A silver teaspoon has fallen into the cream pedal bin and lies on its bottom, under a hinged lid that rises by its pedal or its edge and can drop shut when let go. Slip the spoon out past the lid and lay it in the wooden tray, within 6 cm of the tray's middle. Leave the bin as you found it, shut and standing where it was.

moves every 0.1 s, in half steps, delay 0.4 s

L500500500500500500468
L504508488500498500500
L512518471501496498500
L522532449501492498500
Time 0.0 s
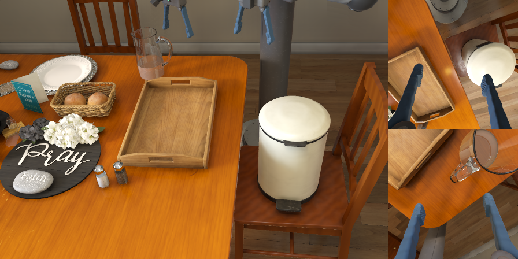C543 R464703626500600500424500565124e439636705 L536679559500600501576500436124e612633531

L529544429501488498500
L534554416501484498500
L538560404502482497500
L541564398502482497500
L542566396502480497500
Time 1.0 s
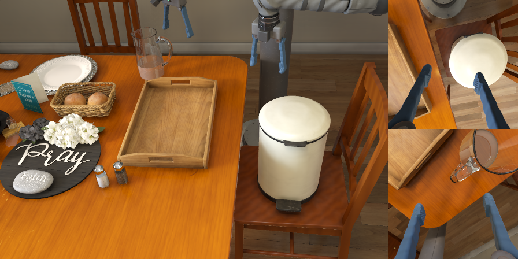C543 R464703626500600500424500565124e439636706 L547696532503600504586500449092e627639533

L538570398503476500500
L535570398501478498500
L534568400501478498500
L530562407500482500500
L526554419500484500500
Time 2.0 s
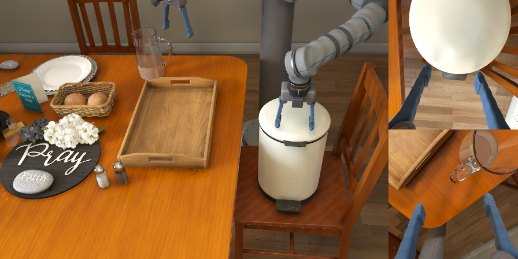C543 R464703626500600500424500565124e439636705 L563725489502599511598500481092e627648533

hold
hold
L500502500
L498514499
L496528499
L496542499
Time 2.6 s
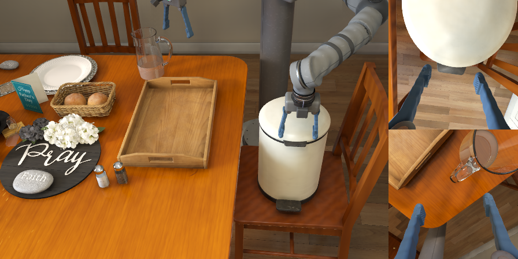C543 R464703626500600500424500565124e439636705 L564729484502599511599500484092e624650533

L494548498
L496542499
L496532499
L498516499
hold
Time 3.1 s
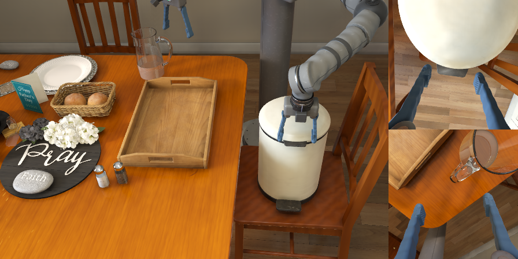C543 R464703626500600500424500565124e439636705 L564734484502599511599500484092e623652533

hold
hold
L500500500500500500467
hold
hold
hold
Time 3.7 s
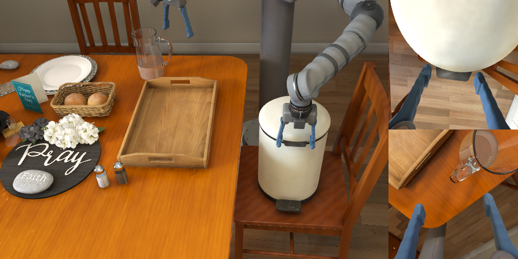C543 R464703626500600500424500565124e439636705 L563739484502599511599500484092e621654533

hold
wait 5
L502482501
L500464503497500500500
L502438507494500501500
L501422511494500501500
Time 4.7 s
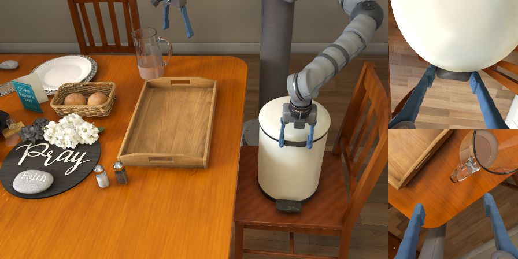C543 R464703626500600500424500565124e439636705 L563739484502599511599500484074e621654533

L504404521494500501500
L505394529496500502500
L507388540496500502500
L508390549
L508394559499500502500
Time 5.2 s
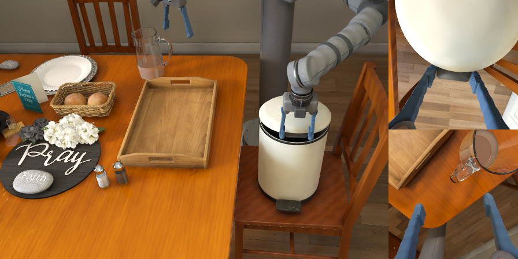C543 R464703626500600500424500565124e439636705 L563728485501600507599500484074e625650533

L509400567
L512404577
L512412583503500502500
L514418591
L516426595500500503500
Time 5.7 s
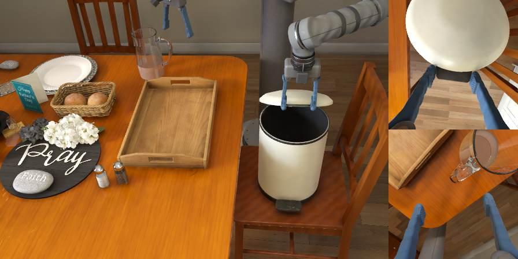C543 R464703626500600500424500565124e439636705 L565705495502600503599499484074e635641535

L515432602498502503500
L515440605495502504500
L517450609492502504500
L516458611489502504500
L517466606488502503500
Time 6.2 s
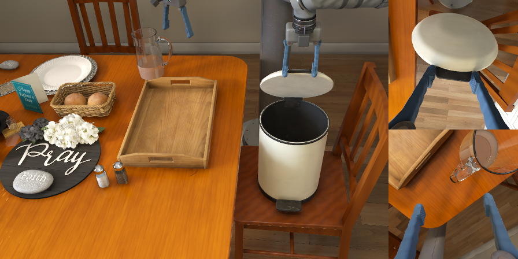C543 R464703626500600500424500565124e439636706 L568687514501600502599499485074e644636538

L514476597488502503500
L511482581488502503500
L509486567490502503500
L506486548493502502500
L503488532496502502500
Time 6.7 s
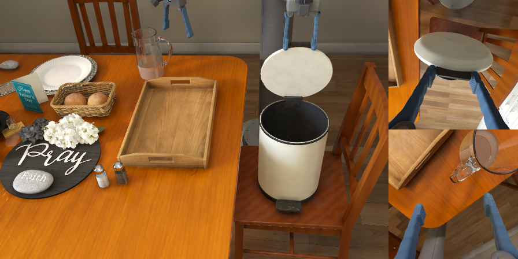C543 R464703626500600500424500565124e439636705 L572678538499600492599499485073e653634542

hold
L498488509
hold
hold
hold
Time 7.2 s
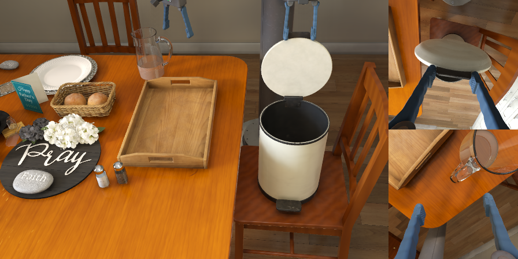C543 R464703626500600500424500565124e439636705 L574677550498599485599500485073e654634543

L499498502500502500518
hold
hold
hold
L501502496
L500502480502498501500
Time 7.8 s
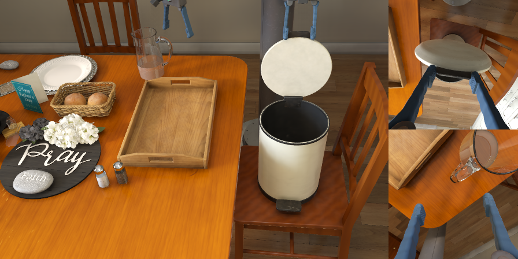C543 R464703626500600500424500565124e439636705 L574677550498599485599500485073e654634543

L501500463503494502500
L507504448506486505500
L517508442511480509500
L527518445516472512500
L532526451518466516500
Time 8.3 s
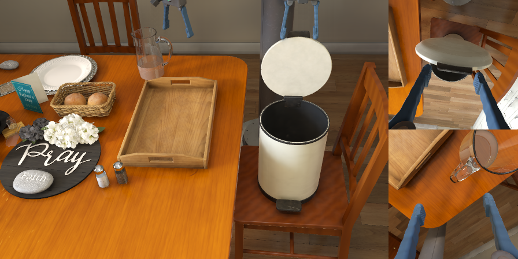C543 R464703626500600500424500565124e439636705 L573676548497599485599500485091e654634543

L530538457515466519500
L523548460511468521500
L514550465507474520500
L507546470505480519500
L502530481502488514500
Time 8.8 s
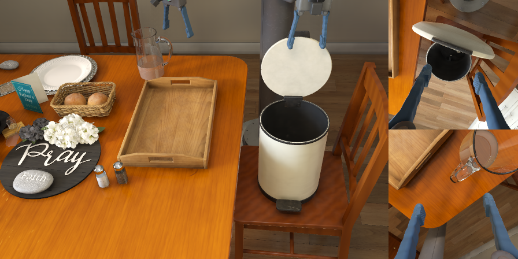C543 R464703626500600500424500565124e439636706 L578680537491599495600509504091e663635549

hold
L500504497
hold
hold
L495508494500494503500
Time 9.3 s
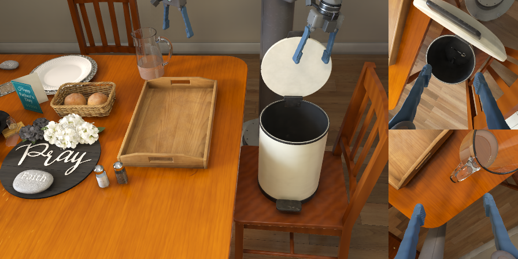C543 R464703626500600500424500565124e439636706 L580689530479598498595521521091e673635558

L490518487504486505500
L484532478506476509500
L479542474507468510500
L476554469510462510500
L473566467511460509500
L470582467511458506500
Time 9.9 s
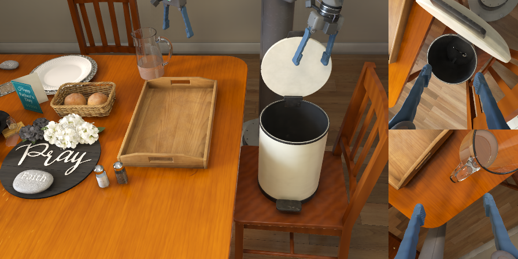C543 R464703626500600500424500565124e439636705 L579690529477597497594523524091e673635558

L469596469512458501500
L470608470511460496500
L471618473510466490500
L476624479510470487500
L479626484510474487500
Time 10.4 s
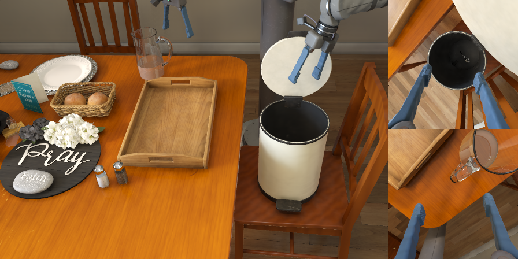C543 R464703626500600500424500565124e439636705 L574703523472596498582525551091e670636555

L486628489510478490500
L491628496508482493500e440528467
L497628500507488498500
L502626504504492501500
L507628510503494502500
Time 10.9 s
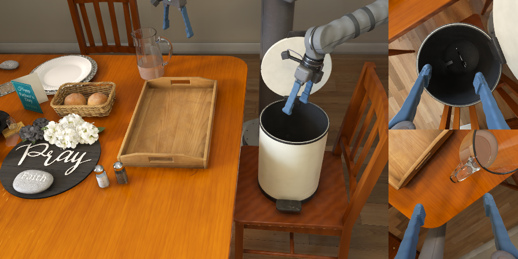C543 R464703626500600500424500565124e439636705 L568729517479598500567515572091e657641545

L507628510502496504500
L506628509500496503500
L502628507502496501500
L498628506501494498500
L496628502500494497500
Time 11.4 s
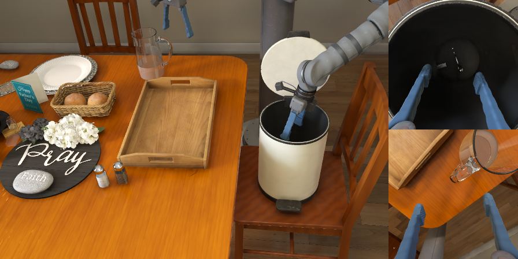C543 R464703626500600500424500565124e439636705 L567757517482598504560508579091e645648539

L494626501499494494500e426574501
L493622500499494494500e424576507
L491608498499494494500
L494592498499494494500
L494570498498494496500
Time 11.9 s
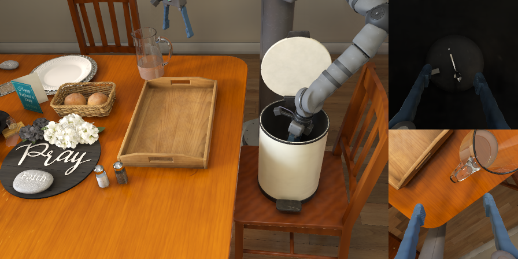C543 R464703626500600500424500565124e439636705 L567785518482598505557507582091e633661538

L496550499498496496500
L497528498
hold
hold
hold
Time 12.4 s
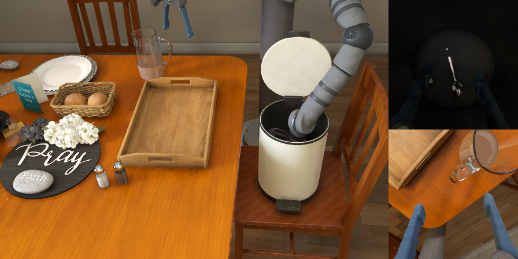C543 R464703626500600500424500565124e439636705 L566808518486599505554504584091e619677540

L500500500500500500460
L500502500497500500460
L499506502497498500460
L499508502496498499460
L497510500496500499476
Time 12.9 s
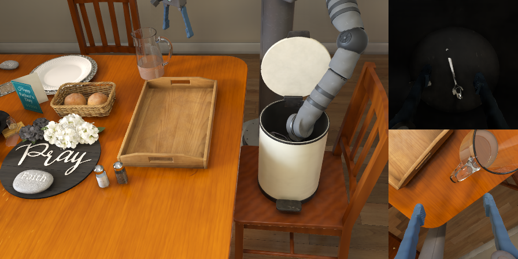C543 R464703626500600500424500565124e439636705 L565812518487599504553504585091e616680541

L498510499496500499500
L498510499494500501500
L500512500
L499512502
L499512502497500500500
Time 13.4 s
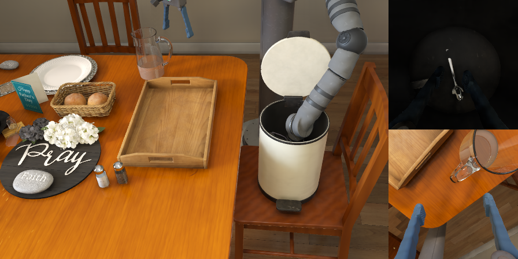C543 R464703626500600500424500565124e439636705 L565813518487599502552506585035e616680542

L497512500496500499500
L500514500
L500514500497498500500
L500514500
L500512500
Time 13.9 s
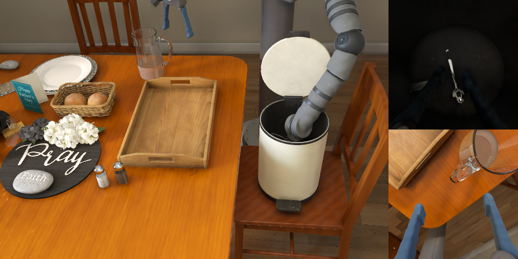C543 R464703626500600500424500565124e439636705 L565815518487599499552508585035e615682542

L498512499
L500512500
L499514502
L499514502
L500500500
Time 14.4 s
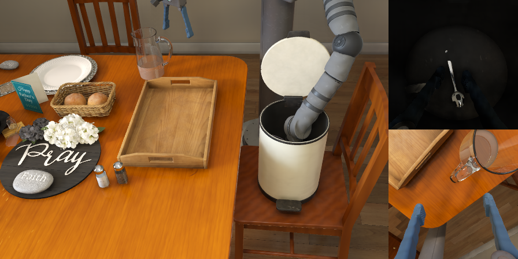C543 R464703626500600500424500565124e439636705 L565818518487599497552510585035e613684544

hold
hold
hold
L500500500
hold
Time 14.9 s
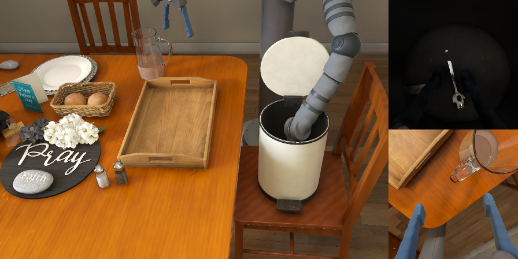C543 R464703626500600500424500565124e439636705 L565820518487599497552509585035e613685544

L500500500500500500464
L499504502
L500506500
hold
hold
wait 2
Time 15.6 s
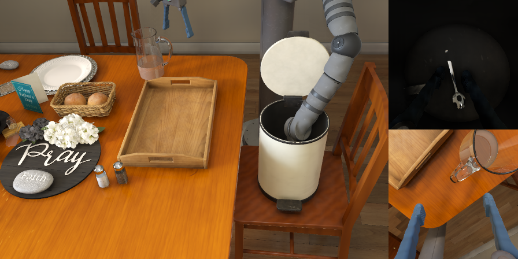C543 R464703626500600500424500565124e439636705 L565819518487599497552510585035e613685544

hold
hold
hold
L500484500
L501468498500502503500
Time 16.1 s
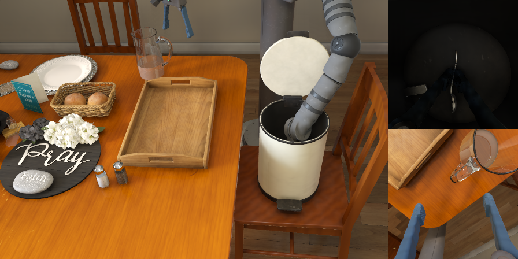C543 R464703626500600500424500565124e439636705 L565820518487599497552510585001e612686545

L505444496502502504500
L507424498505502504500
L510400497506502505500
L510382497506502505500
L510372497508502506500
L505368496
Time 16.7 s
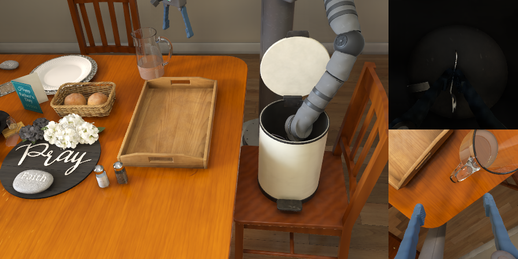C543 R464703626500600500424500565124e439636705 L565816518486599497552510585001e616682542

L504368495508502503500
L499368494508502503500
L496368495
L491368496
L485368493504502498500
